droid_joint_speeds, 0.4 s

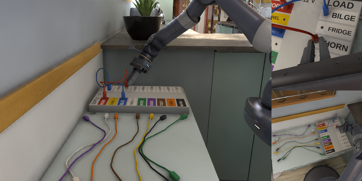R joints 41 61 63 49 53 -100, 611 -305 68, 56 31 -77, 49 -87 0, 13. Torso joints 382. Base. Camera 514 871 383, 5 -96 -29, -100 -6 0

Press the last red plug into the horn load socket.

[0.00, 0.00, 0.00, 0.00, 0.00, 0.00, 1.00, 0.000, 0.000, 0.000, 0.000]
